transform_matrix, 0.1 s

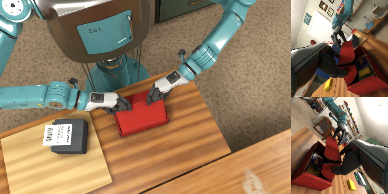R 431 -53 139, 31 36 -88, 25 86 44, 29, tips 15 16 124, 15 77 125, 6 43 74. L 442 78 139, 23 -41 -88, -10 89 -44, 29, tips 16 -17 124, 15 -78 125, 6 -43 74. Base. Camera 705 -64 930, -34 13 -93, 37 93 -1
right matrix: -0.917 0.254 0.307 0.431 0.359 0.862 0.358 -0.053 -0.173 0.439 -0.882 0.139; gripper: 0.029; thumb: 0.015 0.016 0.124; index: 0.015 0.077 0.125; middle: 0.006 0.043 0.074
left matrix: -0.967 -0.099 0.233 0.442 -0.190 0.892 -0.411 0.078 -0.167 -0.442 -0.881 0.139; gripper: 0.029; thumb: 0.016 -0.017 0.124; index: 0.015 -0.078 0.125; middle: 0.006 -0.043 0.074
base: 0.000 0.000 0.000

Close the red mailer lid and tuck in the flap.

right matrix: -0.917 0.255 0.306 0.431 0.359 0.861 0.360 -0.052 -0.171 0.440 -0.882 0.139; gripper: 0.014; thumb: 0.017 0.021 0.124; index: 0.014 0.077 0.125
left matrix: -0.968 -0.098 0.233 0.442 -0.189 0.891 -0.413 0.077 -0.167 -0.443 -0.881 0.138; gripper: 0.014; thumb: 0.017 -0.021 0.124; index: 0.015 -0.077 0.125
